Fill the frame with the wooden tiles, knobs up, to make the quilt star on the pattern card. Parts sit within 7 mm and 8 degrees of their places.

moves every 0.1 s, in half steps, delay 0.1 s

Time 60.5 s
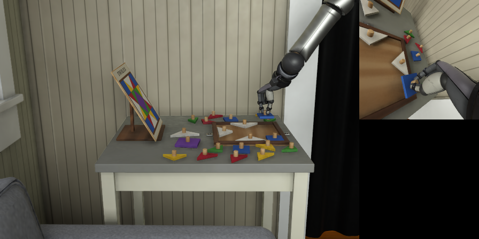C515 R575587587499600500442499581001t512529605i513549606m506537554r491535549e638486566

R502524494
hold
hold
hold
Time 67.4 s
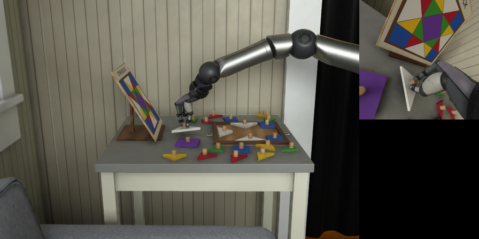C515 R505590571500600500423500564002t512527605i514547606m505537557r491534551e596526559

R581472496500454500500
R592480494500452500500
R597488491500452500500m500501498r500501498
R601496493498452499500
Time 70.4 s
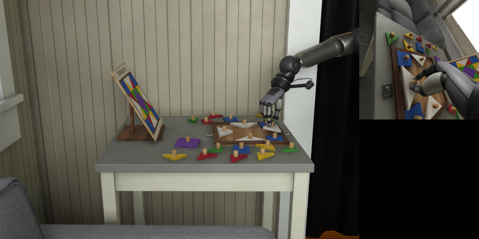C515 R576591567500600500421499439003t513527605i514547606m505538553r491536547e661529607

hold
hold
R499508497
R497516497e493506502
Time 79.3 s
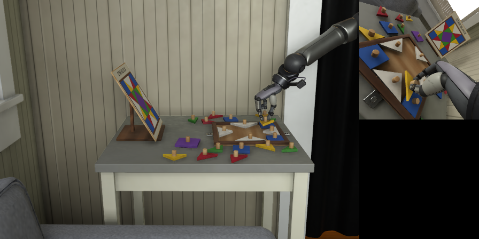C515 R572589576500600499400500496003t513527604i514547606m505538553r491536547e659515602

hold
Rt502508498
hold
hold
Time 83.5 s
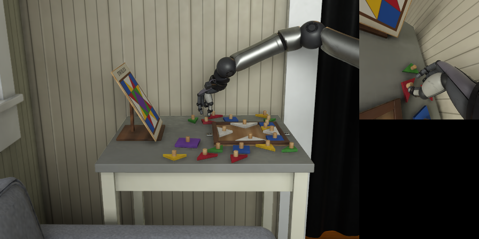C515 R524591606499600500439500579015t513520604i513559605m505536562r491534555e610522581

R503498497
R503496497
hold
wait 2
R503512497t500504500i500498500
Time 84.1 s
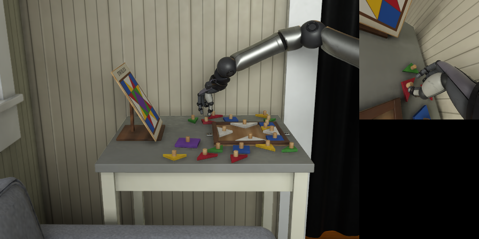C515 R524591605499600500439500579015t513520604i513559605m505536562r491534555e610521581

R505526498t500505500i500497500
R505530498
R503520497t500504500i500497500
Rt500504500i500497500
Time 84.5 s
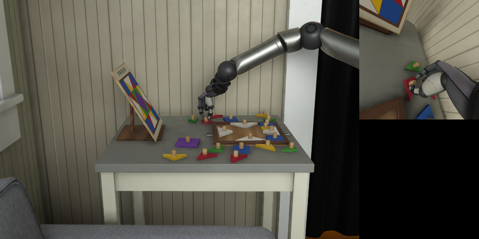C515 R524595605499600500439500579010t513524604i513557605m505536562r491534555e610522581

Rt500504500i500497500
Rt500504500i500497500
Rt500504500i500497500
Rt500504500i500497500
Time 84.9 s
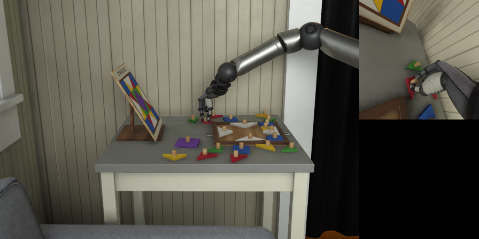C515 R524596605499600500439500579004t513529604i513554605m505536562r491534555e609523581

R501496498t500504500i500496500
R501482498t500502499i500498499
R503468499500498500500t501506498i501494498m500500498r500500498
R506454496500488500500t501508497i501493498m500500497
R512450492500478500500i501492498r500500497
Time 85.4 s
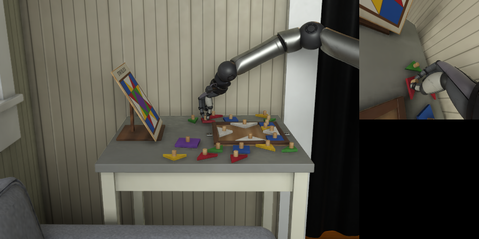C515 R524593605499600500438500579001t513530604i513552605m505537561r491534555e611521582

R525454486500466500500m500500497
R535462481500458500500m500500497r500500498e558472539
R548472475500454500500r500500498e568478547
R553482471500452500500m500500497r500500498
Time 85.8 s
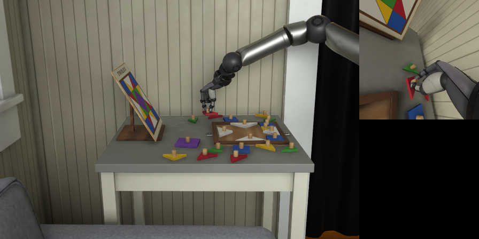C515 R528586603499600500425500566001t513531604i513552605m505537558r492534552e619516587

R557490468500450500500
R557494466500450500500m500500498r500500498
R557496466500450500500m500500498r500501498
R557498468500452500500
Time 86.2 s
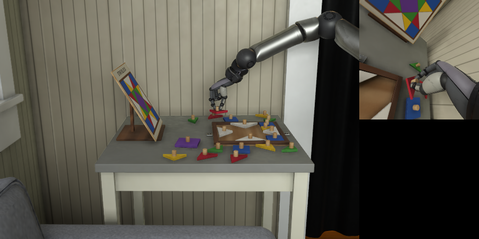C515 R536585599500600500411500546001t513531604i513552605m506537555r492534550e628514592

R557498468500452500500
R557498468500452500500t500508498m500501499r500501498
R557498466500450500500
R557498466500450500500
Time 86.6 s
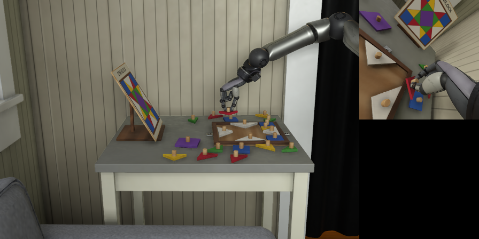C515 R545585594499600500402499520001t513531604i513552605m506537554r491535548e639516599

R557498468500450500500
R557498468500450500500e557550532
R557498468500450500500
R557500468500450500500
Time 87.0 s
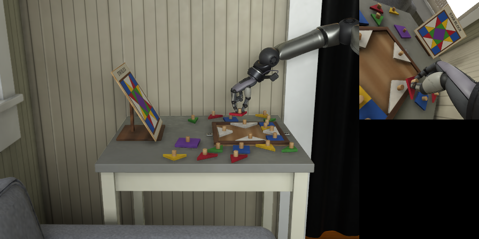C515 R555585589499600500400499491001t513531605i513552605m506538553r491536547e649522604

R552502470500452500500
R544504474500452500500
R532512482501458498500
R521520489501464498500
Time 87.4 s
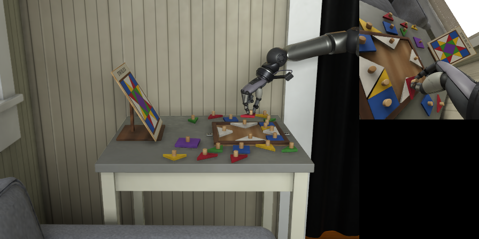C515 R563585584499600500407499465001t513531605i513552605m506538553r491536547e657529607

R511530493501476498500
R504530495
R501524496
R501512498
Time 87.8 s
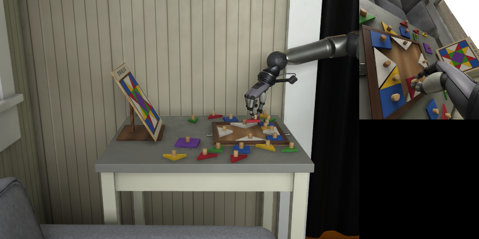C515 R566590583500600500414500449001t513531605i513552605m506538553r491536547e657532608

hold
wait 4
R498500499
hold
hold
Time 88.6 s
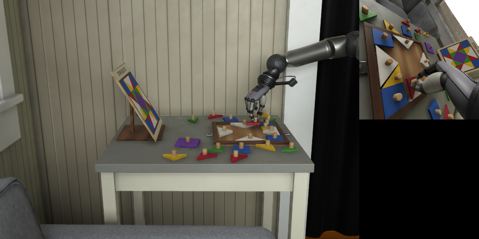C515 R566591583500600500414500449001t513531605i513552605m506538553r491536547e656532608

R499498497
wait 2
R503506499
R504512500500498500500
R508518503
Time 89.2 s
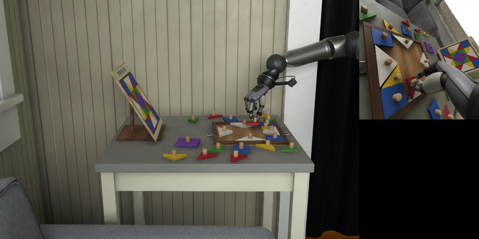C515 R566591583500600500414500449001t513531605i513552605m506538553r491536547e656532608

R508518507
hold
R503506503
hold
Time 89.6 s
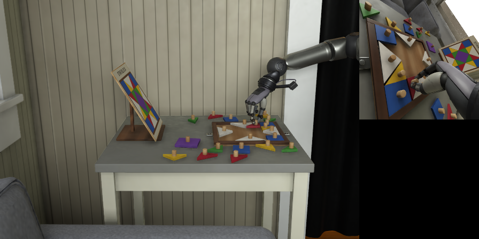C515 R567594584500600500414500449001t513531605i513552605m506538553r491536547e657533608

hold
hold
Rt501504499i501496499
R501496498t501500500i500499500
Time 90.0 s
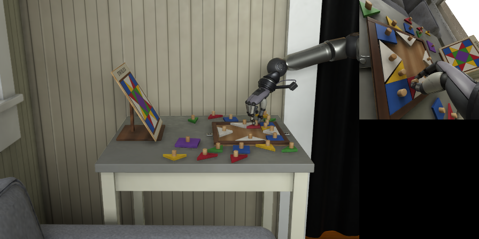C515 R567594584500600500414500449001t513531605i513552605m506538553r491536547e657533608

Rt500498500i500502500
R501492498t500497500i500503500
R501482498t500496500i500504500
R499470497t500491500i500507500m500499502r500499502
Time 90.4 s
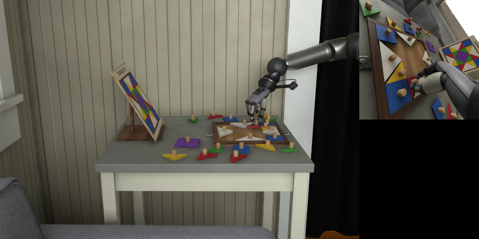C515 R567593584500600500414500449006t513528605i513555605m506538553r491536547e657533608

R491464484500498500500i500504500m500500505r500499504
R480466469m500500505r500498505
R463472444500496500500m500500505r500499505
R447478423500494500500m500500504r500499505
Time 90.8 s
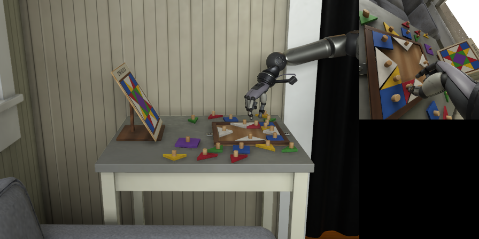C515 R565589581500600500415500448015t513521605i513559605m506537558r492534551e656531608

R437486406500494500500m500499504
R431492398500494500500i499500500r500500502e405458463
R429496393499494502500
R427498392499494502500
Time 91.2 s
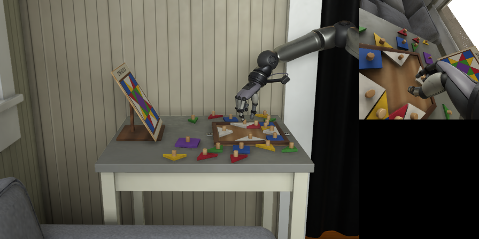C515 R555586567500600500416500445015t513520605i513559605m506536562r492533555e643523603

R427498392499494502500
R427498392
R428500390500494500500
R430500391
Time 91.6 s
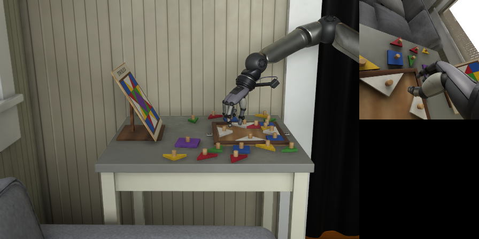C515 R543586550500600500418500443015t513520605i512559605m506536562r492533555e627518594

R435502399500494500500
R442504410499494502500
R455512432e448522455
R471522453499496502500e462526471
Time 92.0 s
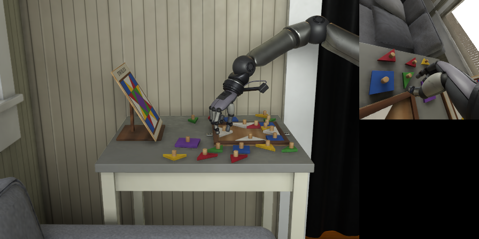C515 R531587533500600500420500440015t513520605i512559605m506536562r492533555e611519580

R484524473e476522485
R494520487e486514493
R498512495e494506498
hold
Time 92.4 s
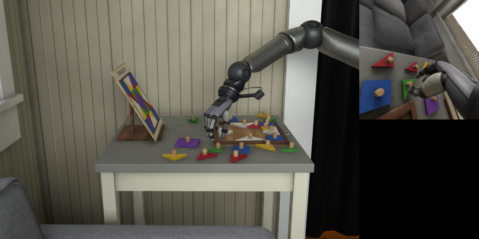C515 R529591529500600500421500439015t513520605i512559605m506536562r492533555e607521578

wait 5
R503498499
hold
hold
hold
R501514498t500506500i500495500
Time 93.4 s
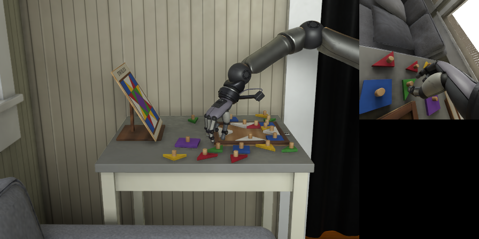C515 R529591529500600500421500439015t513520605i512559605m506536562r492533555e607521578

R501526498
R501530498t500506500i501494500
R501520498t500505500i501494500
Rt500505500i501495500
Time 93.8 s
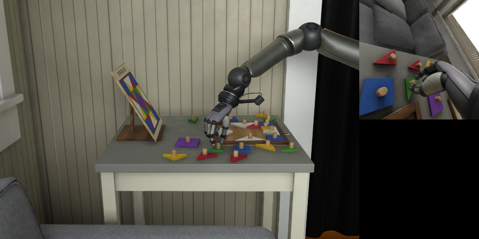C515 R529595529500600500421500439007t513526605i513554605m506536562r492533555e607523578

Rt500505500i500495500
Ri500497500
Rt500504498i500495498
Rt501508497i502491497m500500498r500500498
R501498498t501509497m500500497
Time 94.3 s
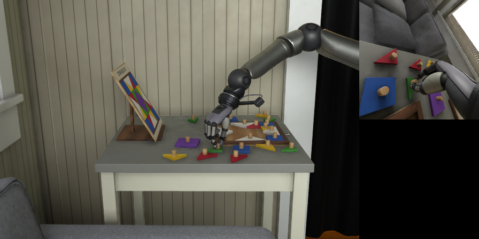C515 R529596529500600500421500439002t513529605i513551606m506536562r492533555e606523578

R501484498t501510497i502491497r500500497
R501468498500498500500i501491497m500500497
R504456501500488500500m500500497r500500498
R509452510500476500500r500500498
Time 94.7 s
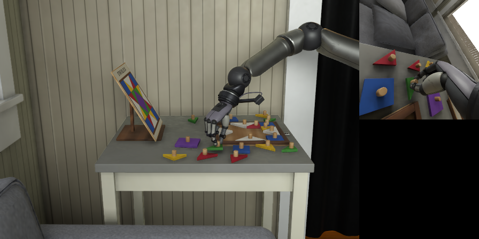C515 R529592529500600500422500438001t513529605i514550605m506536558r492534552e607522578

R520454522500464500500
R528462534500456500500m500500497r500500498
R537472544500452500500
R541482549500450500500r500501498
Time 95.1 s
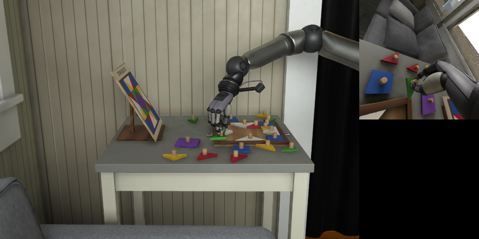C515 R532586533500600500435500424001t513529605i513550605m506536556r492534550e610525583

R544490553500450500500m500501498r500501498
R546496555500450500500
R546496555500448500500
R546498553500448500500r500501499
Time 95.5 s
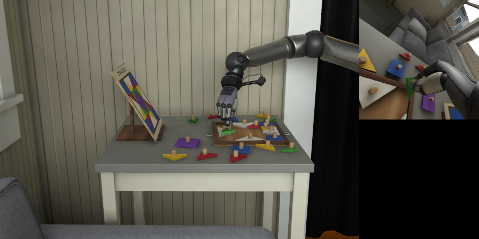C515 R539585542500600500459500409002t513529605i513550605m506537553r492535548e614530590

R546498555500448500500
R546500555500450500500
R546498555500450500500
R546498553500450500500e514516514
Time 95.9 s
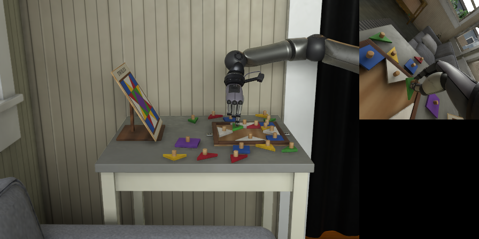C515 R547585552500600500487500401002t513529605i513550605m506538553r492535547e617533593

R546498553500450500500e510518512
R546498555500450500500
R546498555500450500500
R546500555503450499500
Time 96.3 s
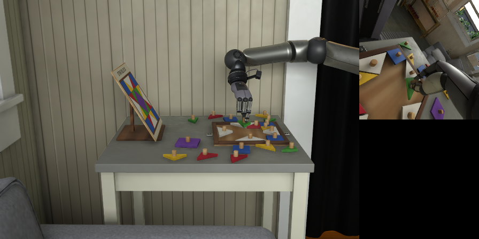C515 R554585561500600499515499401002t513529605i513550605m506538553r492535547e620536596

R546498553503448499500
R544498553501448498500
R540500549500450500500
R535506543500450500500
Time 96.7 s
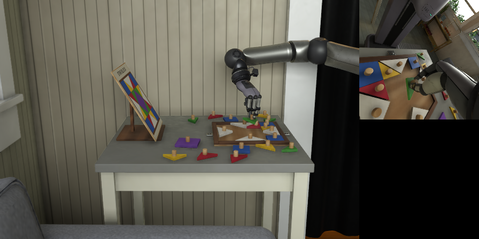C515 R561585570500600500543500410002t513529605i513550605m506538553r492535547e621536597

R527514531500456500500
R518520520501464498500
R510528508503476499500
R504530501
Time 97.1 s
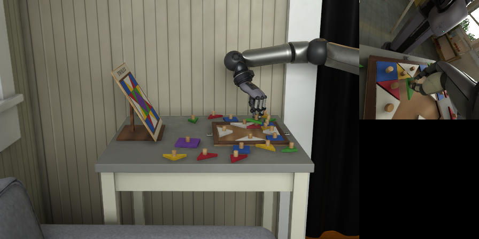C515 R566587575500600499563499423002t513529605i513550605m506538553r492535547e621537597

R501522498
R501512498
hold
hold
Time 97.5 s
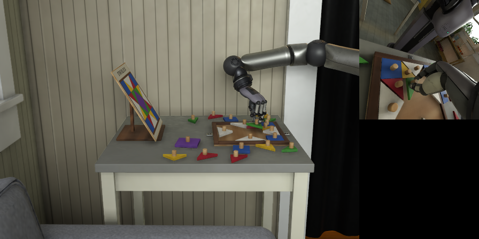C515 R566591576501600500566500425002t513529605i513550605m506538553r492535547e620538596

hold
R501506498500502500500
R500514500500504500500
R503518503
R507518505
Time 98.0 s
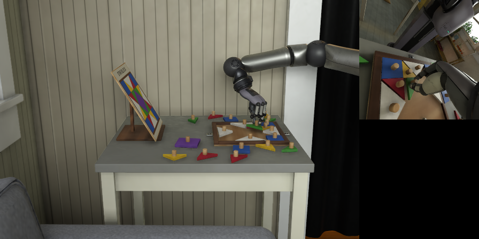C515 R566593576501600500565500424002t513529605i513550605m506538553r492535547e620539597

hold
hold
R503500499
hold
hold
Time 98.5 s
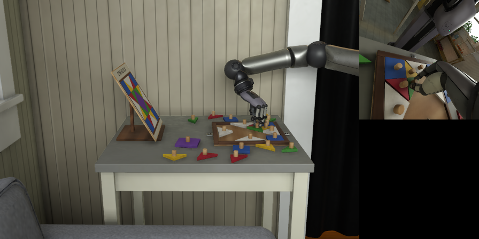C515 R567594577501600500565500424002t513529605i514550605m506538553r492535547e621539597

Rt501505499i501496499
R501498498t501500500i500499500
R501496498t500498500i500502500
R501494498t500497500i499503500
R501482498t500496500i500504500
R500470496500502500500t500493500i500507500m500500502r500499502
R494464481499510502500i500506500m500499504r500499504
R485466460499520502500m500500505r500498505e501492498
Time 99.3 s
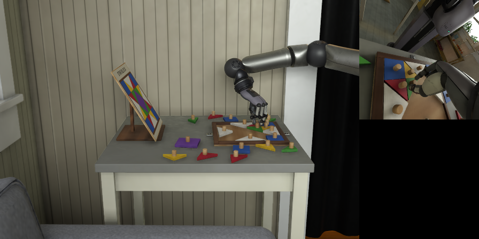C515 R567592576501600500564500423011t513523605i513556606m506537554r492535548e621538597

R473472430500528500500m500500505r500499505e489494490
R461476404500532500500m499500505r500500504e477494481
R452484382500534500500r500500503e464494472
R449490372500536500500
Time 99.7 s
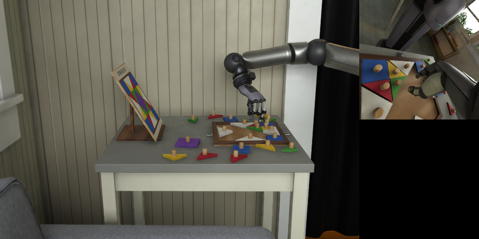C515 R562587565500600500552500415015t513520605i513559606m505537560r492534554e618537594

R447496365500536500500m500500501
R447498365498536499500m500500501
R450500375498536499500
R456504390499536502500
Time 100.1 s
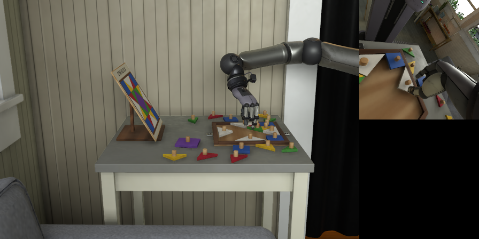C515 R554587546501600500536500407015t513520605i513559606m505537562r492534555e612536589

R465514415499534502500
R477522440499528502500
R489524466500518500500e492512493
R495520483e496514499
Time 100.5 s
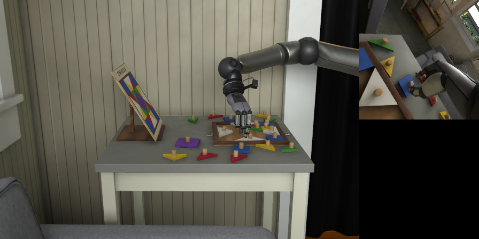C515 R547589530500600500516500401015t513520605i513559606m505537562r492534555e606535583

R498512493
hold
R501502498
hold
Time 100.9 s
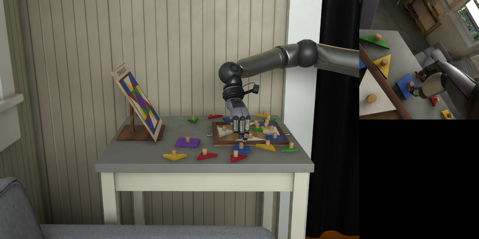C515 R546591529501600500514500401015t513520605i513559606m505537562r492534555e606537583

hold
hold
R501514498t500506500i500494500
R499526497
R499528497t500506500i500494500
